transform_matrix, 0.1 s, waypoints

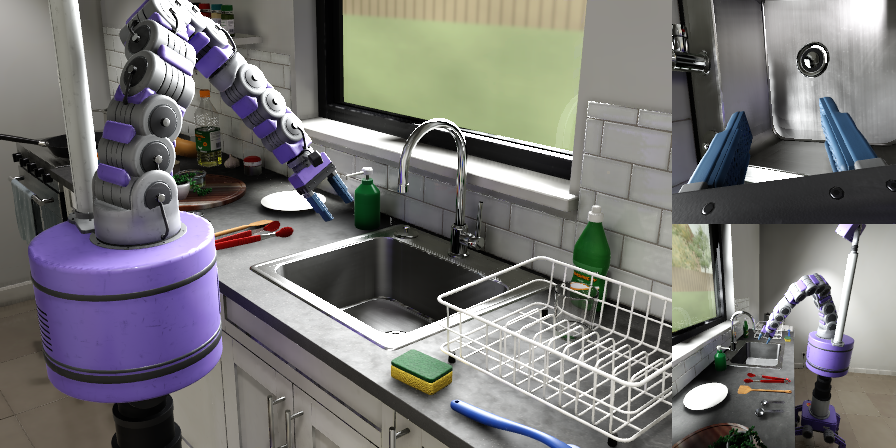R 519 98 1072, 47 -33 -82, -88 -21 -42, 61. Base. Camera -285 -1357 1613, 46 83 -33, 87 -49 -2
matrix: 0.035 -0.882 0.470 0.519 -0.918 -0.215 -0.334 0.098 0.395 -0.420 -0.817 1.072; gripper: 0.061
base: 0.000 0.000 0.000

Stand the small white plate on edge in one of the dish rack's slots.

matrix: 0.040 -0.842 0.539 0.517 -0.944 -0.208 -0.256 0.180 0.328 -0.498 -0.803 1.062; gripper: 0.057
